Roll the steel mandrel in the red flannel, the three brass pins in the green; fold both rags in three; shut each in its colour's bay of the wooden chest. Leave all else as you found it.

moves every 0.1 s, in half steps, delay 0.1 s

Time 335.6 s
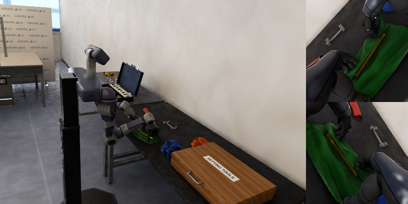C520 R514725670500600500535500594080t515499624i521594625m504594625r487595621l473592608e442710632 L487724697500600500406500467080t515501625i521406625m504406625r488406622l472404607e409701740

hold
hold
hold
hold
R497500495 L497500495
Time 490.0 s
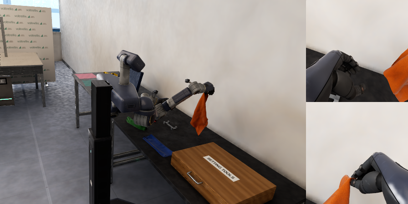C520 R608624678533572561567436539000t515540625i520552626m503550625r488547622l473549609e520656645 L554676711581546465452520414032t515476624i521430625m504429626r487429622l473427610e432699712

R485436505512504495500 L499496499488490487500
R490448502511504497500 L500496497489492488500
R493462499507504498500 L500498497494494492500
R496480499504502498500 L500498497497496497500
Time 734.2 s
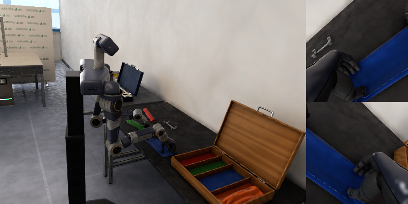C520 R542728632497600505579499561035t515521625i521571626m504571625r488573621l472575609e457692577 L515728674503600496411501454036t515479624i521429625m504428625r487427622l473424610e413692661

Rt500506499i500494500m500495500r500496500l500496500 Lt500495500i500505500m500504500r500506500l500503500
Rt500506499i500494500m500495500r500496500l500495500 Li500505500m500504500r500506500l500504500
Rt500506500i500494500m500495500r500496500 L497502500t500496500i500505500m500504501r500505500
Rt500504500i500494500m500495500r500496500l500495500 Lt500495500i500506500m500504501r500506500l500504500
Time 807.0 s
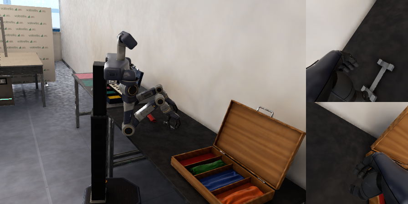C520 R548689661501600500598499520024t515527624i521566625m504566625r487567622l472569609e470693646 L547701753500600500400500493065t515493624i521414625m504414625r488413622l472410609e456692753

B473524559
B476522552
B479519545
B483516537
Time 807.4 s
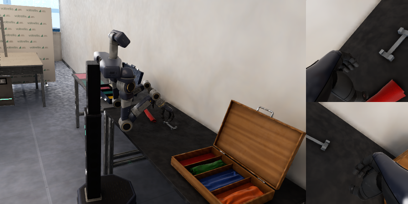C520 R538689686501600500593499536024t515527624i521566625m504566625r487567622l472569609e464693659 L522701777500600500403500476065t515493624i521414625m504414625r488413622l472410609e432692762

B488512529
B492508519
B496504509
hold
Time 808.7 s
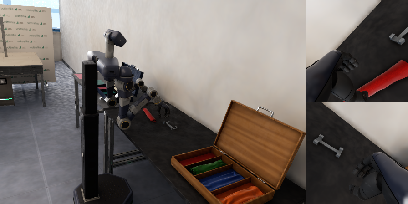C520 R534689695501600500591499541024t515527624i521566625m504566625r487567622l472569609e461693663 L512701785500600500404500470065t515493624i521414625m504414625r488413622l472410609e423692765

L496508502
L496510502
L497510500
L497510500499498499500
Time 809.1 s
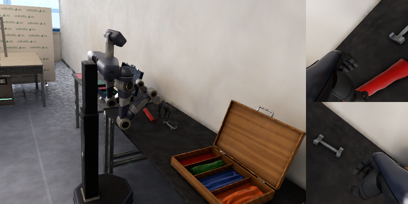C520 R534689695501600500591499541024t515527624i521566625m504566625r487567622l472569609e461693663 L512703785500600500404500470065t515493624i521414625m504414625r488413622l472410609e422692764

L496510502
L496510502
L497510500
L497510500
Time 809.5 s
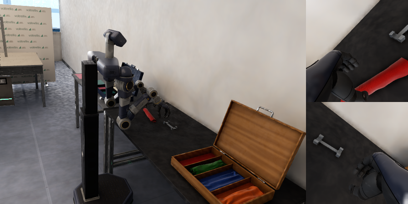C520 R534689695501600500591499541024t515527624i521566625m504566625r487567622l472569609e461693663 L511706785500600499405500470065t515493624i521414625m504414625r488413622l472410609e420693762

L497510500
L497510500499500499500
L497510500
L497510500
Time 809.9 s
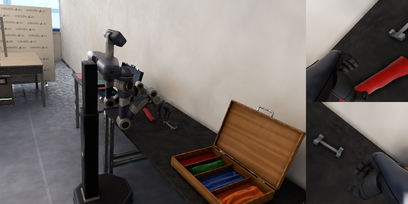C520 R534689695501600500591499541024t515527624i521566625m504566625r487567622l472569609e461693663 L511708785501600499405500470065t515493624i521414625m504414625r488413622l472410609e419693761

L497510500
L497510500
L497510500497498500500
L497510500
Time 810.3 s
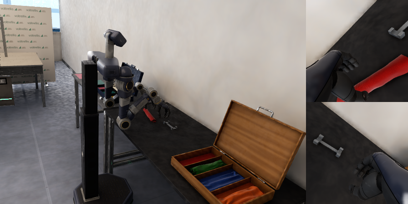C520 R534689695501600500591499541024t515527624i521566625m504566625r487567622l472569609e461693663 L511711786501600498405500469065t515493624i521414625m504414625r488413622l472410609e418693760

L497510500
L497510500
L497510500
L497510500
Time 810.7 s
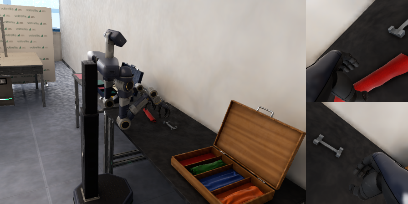C520 R534689695501600500591499541024t515527624i521566625m504566625r487567622l472569609e461693663 L511713786500600497405500469065t515493624i521414625m504414625r488413622l472410609e417693759

L499508501
L499510501
L497510500
L499510499
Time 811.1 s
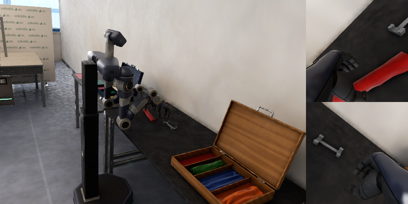C520 R534689695501600500591499541024t515527624i521566625m504566625r487567622l472569609e461693663 L510716786500600497405500469065t515493624i521414625m504414625r488413622l472410609e417693758

L499510499
L497510497499500499500
L499510499
L499510499
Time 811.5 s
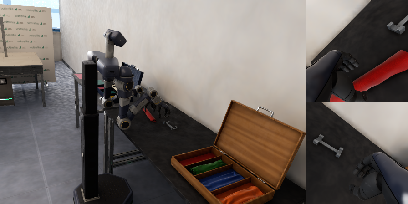C520 R534689695501600500591499541024t515527624i521566625m504566625r487567622l472569609e461693663 L510718786501600497405500469065t515493624i521414625m504414625r488413622l472410609e416693757

L497510500
L497510500
L499510499
L499510499
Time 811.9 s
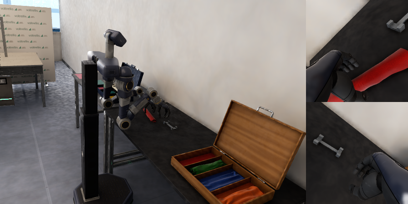C520 R534689695501600500591499541024t515527624i521566625m504566625r487567622l472569609e461693663 L510721786501600497405500469065t515493624i521414625m504414625r488413622l472410609e415693756

L499510499
L499510499
L499510499
L499510499
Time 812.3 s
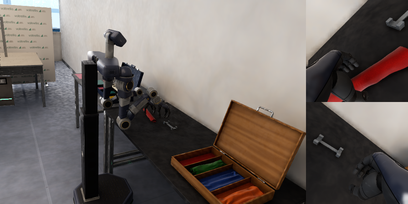C520 R534689695501600500591499541024t515527624i521566625m504566625r487567622l472569609e461693663 L510723786501600497405500469065t515493624i521414625m504414625r488413622l472410609e415693756

L499510499
L497510500
L497510500
L499510499
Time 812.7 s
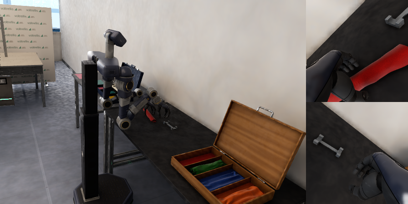C520 R534689695501600500591499541024t515527624i521566625m504566625r487567622l472569609e461693663 L510726786501600497405500469065t515493624i521414625m504414625r488413622l472410609e414693755

L499510499
L500508500
L500504500
hold
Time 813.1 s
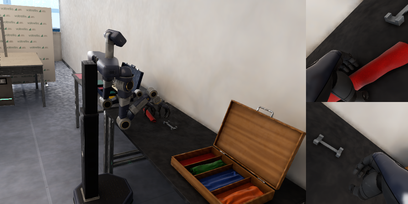C520 R534689695501600500591499541024t515527624i521566625m504566625r487567622l472569609e461693663 L511728786501600497405500469065t515493624i521414625m504414625r488413622l472410609e414693755

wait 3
L499500499
hold
hold
L497500500
hold
hold
Lt500499500i500501500m500501500r500501500
Lt500494500i500505500m500505500r500505500l500504500
hold
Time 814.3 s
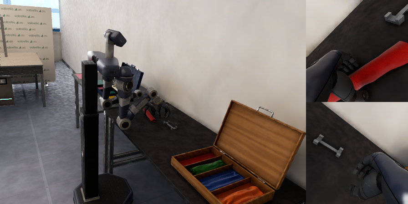C520 R534689695501600500591499541024t515527624i521566625m504566625r487567622l472569609e461693663 L510728786501600497405500469064t515493624i521414625m504414625r488413622l472411609e414693754

Li500505500m500505500r500505500l500504500
Lt500496500i500505500m500505500r500505500l500504500
Lt500496500i500505500m500505500r500505500l500505500
Lt500496500i500505500m500505500r500505500
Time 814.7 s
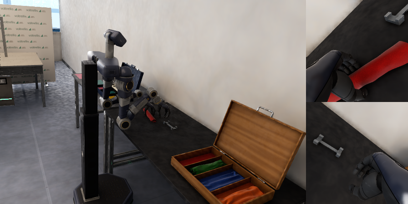C520 R534689695501600500591499541024t515527624i521566625m504566625r487567622l472569609e461693663 L510728786501600497405500469053t515487624i521420625m504420625r488419622l472416609e414693754

Lt500496500i500505500m500505500r500505500l500504500
Lt500496500i500505500m500505500r500505500l500504500
Lt500496500i500505500m500505500r500505500l500504500
Lt500496500i500505500m500505500r500505500l500504500
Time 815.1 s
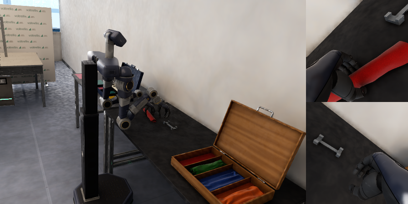C520 R534689695501600500591499541024t515527624i521566625m504566625r487567622l472569609e461693663 L510728786501600497405500469040t515482624i521427625m504427625r488426622l472422609e414693754

Lt500496500i500505500m500505500r500505500l500504500
Lt500496500i500505500m500505500r500505500l500505500
Lt500495500i500505500m500505500r500505500l500505500
Lt500495500i500506500m500505500r500505500l500505500
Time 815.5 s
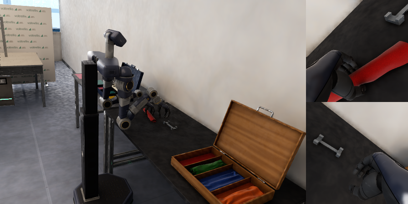C520 R534689695501600500591499541024t515527624i521566625m504566625r487567622l472569609e461693663 L510728786501600497405500469030t515478625i521432626m504432625r488432622l472428609e414693754

L497500497t500495500i500506500m500505500r500505500l500505500
Lt500493500i500507500m500506500r500506500l500505500
Lt500497499i500508499m500507499r500506499l501506500
L499502499i500509499m500507499r500507499l501506500
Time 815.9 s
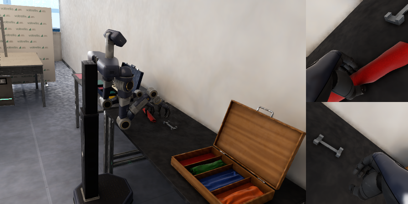C520 R534689695501600500591499541024t515527624i521566625m504566625r487567622l472569609e461693663 L511728786501600497405500469028t515479626i521436627m504436626r487435622l472434609e414693754

Li500504499m500508499r500507499l500506500
Lr500506500l500506500
L496500499t500494499m501507499r500506499l500506500
Lt500486498i499508498m501504498r500508499l500505500
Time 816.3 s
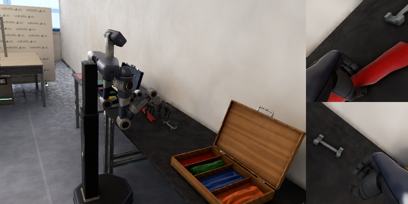C520 R534689695501600500591499541024t515527624i521566625m504566625r487567622l472569609e461693663 L511728786501600497405500469028t515482625i522439626m503440626r487440622l472440609e414693754

L496502499t501474494i499514495m501507496
Lt502462488i498520493m501509495r501507497
Lt503460487i499520492m501510495r502508497
hold
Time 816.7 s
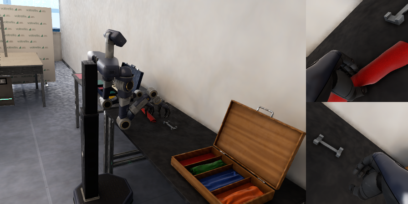C520 R534689695501600500591499541024t515527624i521566625m504566625r487567622l472569609e461693663 L510728786501600497405500469026t516481625i520440626m504441626r486442623l472445610e414693754

Li499521492r501507497
Lt502461487m500511496l500502500
L500502497t502460486i497522491m500512495l500503500
L499502499500498500500i500523491
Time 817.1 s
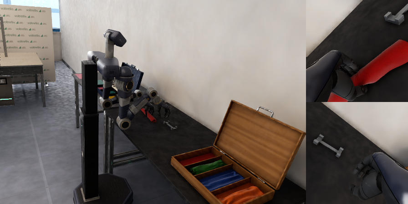C520 R534689695501600500591499541024t515527624i521566625m504566625r487567622l472569609e461693663 L510728786501600497405500469025t517481625i519440626m505441626r487443622l472446610e413693754

hold
Lt501460486r501505498
Lm500512495l500502499
Lt499457486i492520492l500503499
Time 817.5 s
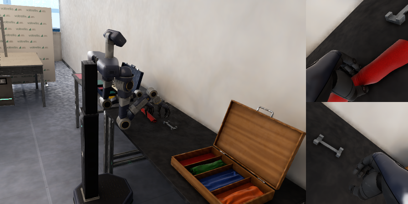C520 R534689695501600500591499541024t515527624i521566625m504566625r487567622l472569609e461693664 L510728787502600497405501468025t521483625i528443626m505443625r487444622l473446610e413693754

L498500496
Li492520492
Li493522491
Lt499457485
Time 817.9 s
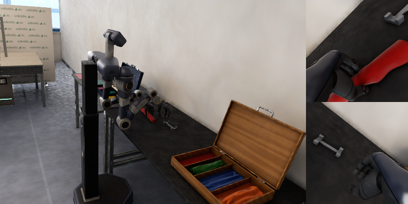C520 R534689695501600500591499541024t515527624i521566625m504566625r487567622l472569609e461693663 L510728786502600497405500468025t520482625i526441627m504443626r487444622l473447610e413693754

Lm500511495
Lt499454485i490519492m500511495
L498502496
Li491520492
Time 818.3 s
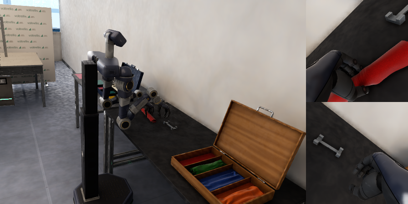C520 R534689695501600500591499541024t515527624i521566625m504566625r487567622l472569609e461693663 L510728786501600497405500468025t520483625i527443627m504444626r487444622l473447610e413693754

Li495523491
hold
L499502504i499524490
Lm501513495
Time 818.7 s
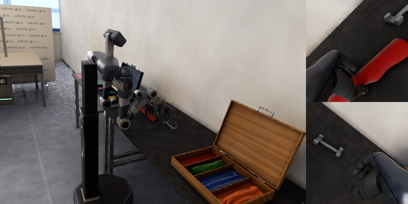C520 R534689695501600500591499541024t515527624i521566625m504566625r487567622l472569609e461693664 L511728785502600497405501469024t520481625i516441627m503443626r487445621l473449609e413693754

Li503525490l500501500
Lt499456485
hold
Li501525490
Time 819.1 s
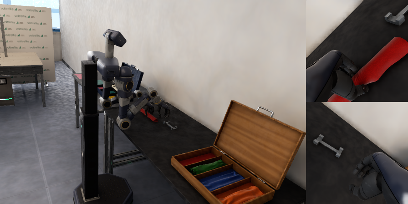C520 R534689695501600500591499541024t515527624i521566625m504566625r487567622l472569609e461693664 L511728786502600497405501468024t521481625i518441627m503444626r487445621l473450609e413693754

Ll500501500
Lm502513494
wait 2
Ll500501499
hold
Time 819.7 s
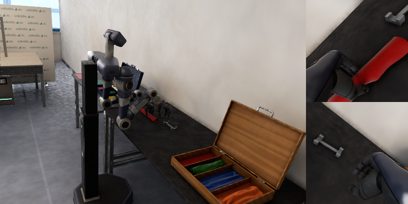C520 R534689695501600500591499541024t515527624i521566625m504566625r487567622l472569609e461693664 L510728786502600497405501468024t521481625i520441627m504444626r487445621l473451609e413693754

L499498499500500500500
L499494499
L499492499
L499486499
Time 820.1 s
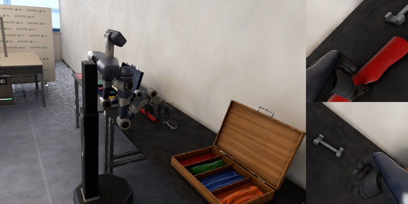C520 R534689695501600500591500541024t515527624i521566625m504566625r487567622l472569609e461693664 L510728786501600497405500468024t522481625i520440627m504443627r487445621l473451609e413693754

L499482499
L500478500500500500500
L500476500i500527489
L500478500
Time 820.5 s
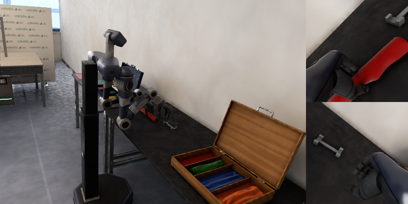C520 R534689695501600500591499541024t515527624i521566625m504566625r487567622l472569609e461693663 L510725786501600497405500468024t522480625i519440628m504443627r487445621l473451609e414693755

L499474499
L499474499
L499478499
L499482499
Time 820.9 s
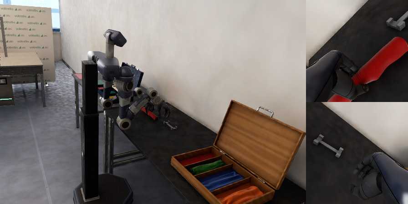C520 R534689695501600500591499541024t515527624i521566625m504566625r487567622l472569609e461693663 L510722786501600497405500468024t522480625i519440628m504443627r487445621l473451609e415693756

L499484499
L499488499
hold
hold
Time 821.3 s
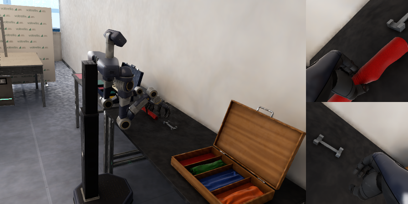C520 R534689695501600500591500541024t515527624i521566625m504566625r487567622l472569609e461693663 L511721786501600497405500468024t522480625i519440628m504443627r487445621l473451609e415693756

hold
hold
hold
hold
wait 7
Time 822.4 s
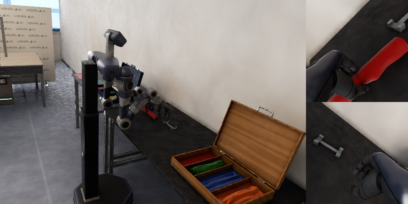C520 R534689695501600500591499541024t515527624i521566625m504566625r487567622l472569609e461693663 L511721786501600497405500468024t522480625i519440628m504443627r487445621l473451609e415693756

hold
hold
hold
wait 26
R500494497 L499482499500502500500
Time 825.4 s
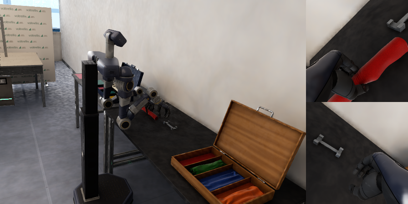C520 R534689695501600500591499541024t515527624i521566625m504566625r487567622l472569609e461693663 L511721786501600497405500468024t522480625i519440628m504443627r487445621l473451609e415693756

R503488497500498500500 L497468497
R505484494501498499500 L499456499499504499500
R508482494501496499500 L499452499497506500500
R508480494 L497454500500508500500
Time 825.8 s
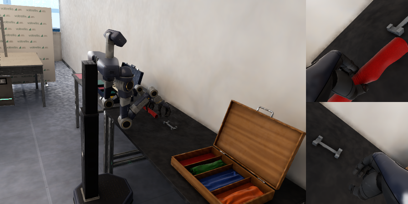C520 R535686694501600500590499543024t515527624i521566625m504566625r487567622l472569609e464693667 L511714786501600496404500471024t522480625i519440628m504443627r487445621l473451609e417693759

R508480494501496499500 L497462497500510500500
R508480494 L497468492500514500500
R508480494501498499500 L498470485500516500500
R507482493 L499472480500518500500
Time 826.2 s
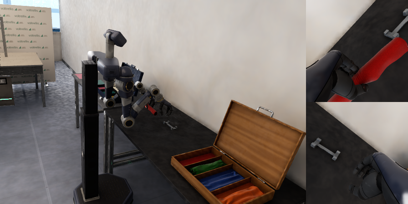C520 R538682694502600501589498545024t515527624i521566625m504566625r487567622l472569609e468692670 L510708785501600497402500479024t522480625i519440628m504443627r487445621l473451609e419693760

R507482495500496497500 L499474475499518501500
R507482495 L497474470499518501500
R508484494 L498476466500518500500
R505484494500498500500 L498478463500518500500
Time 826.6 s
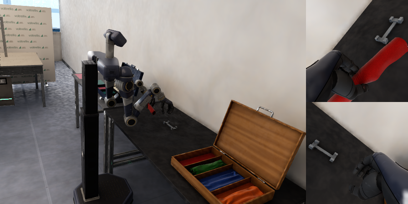C520 R540678693503600501588497547024t515527624i521566625m504566625r487567622l472569609e473690675 L510703779500600496400500494024t522480625i519440628m504443627r487445621l473451609e421692763

R505482494501496499500 L496480459500518500500
R505484494 L496480459500518500500
R505484494501498499500 L498482458500518500500
R507484495 L498482458499518501500
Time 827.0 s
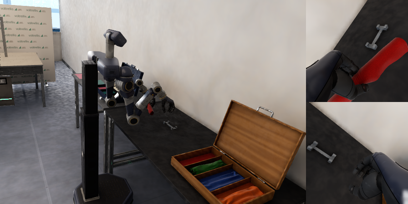C520 R542675692504600502587496549024t515527624i521566625m504566625r487567622l472569609e477689677 L510700770500600497400500508024t522480625i519440628m504443627r487445621l473451609e422692763

R507484495500498500500 L498484460497518500500
R507484495500496497500 L498486463499518499500
R505484494 L498488463500518500500
R504484496501498499500 L497488465500518500500
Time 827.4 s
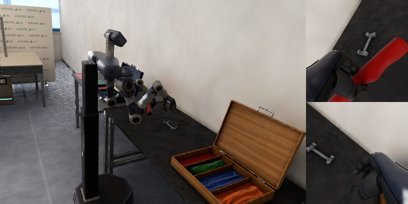C520 R544672691505600502586495550024t515527624i521566625m504566625r487567622l472569609e482687679 L510699762499600496402500522024t522480625i519440628m504443627r487445621l473451608e423692764

R504484496500498500500 L497488468500518500500
R505484494500498500500 L497488470500518500500
R505486494501498499500 L497490470500518500500
R505484497500498497500 L498490472500518500500t498456484
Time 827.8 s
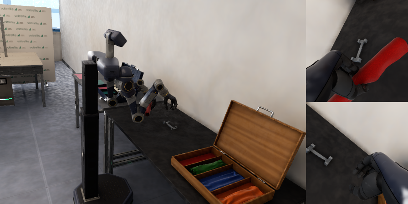C520 R545668690505600503585494552024t515527624i521566625m504566625r487567622l472569609e486685681 L510698755499600497406500535024t522480625i519440628m504443627r487445622l473451608e425692765

R505484497500498497500 L498490469500518500500
R508480497500498497500e529498467 L497490470500516500500
R507484495501496499500e534506426 L497490470500518500500
R504490493e530504425 L498490469500518500500
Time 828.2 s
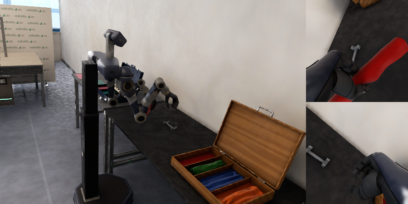C520 R548665690507600503584493553024t515527624i521566625m504566625r487567622l472569609e492684674 L510697749499600497412500548024t522480625i519440628m504443627r487445622l473451608e427691767

R502490494e525498442 L497492468499518501500
R503486497501498499500e522494458 L497492470499518501500
R503486497e519492469 L497490473500518500500
R503486497501498499500e520490475 L497492473500518500500
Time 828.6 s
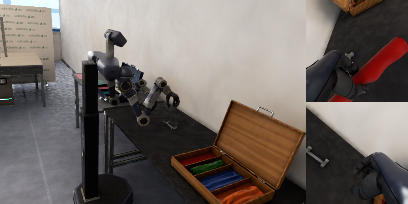C520 R549663689507600503583492554024t515527624i521566625m504566625r487567622l472569609e497683664 L510696742498600497419500559024t522480625i519440628m504443627r487445622l473451608e431690768

R503486497501496499500e517490478 L496492472500518500500
R504486496e517490481 L497492473499516499500
R504486496e516490482 L497492473499516499500
R503488497e512492487 L497494476500514500500
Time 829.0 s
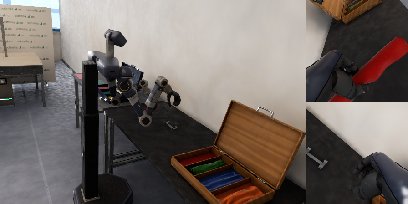C520 R550660688507600504582492556024t515527624i521566625m504566625r487567622l472569609e500681659 L510696736498600497428500569024t522480625i519440628m504443627r487445622l473451608e433690769

R500492500500498500500 L498494485500510500500
L498494493500506500500
R497496500
hold
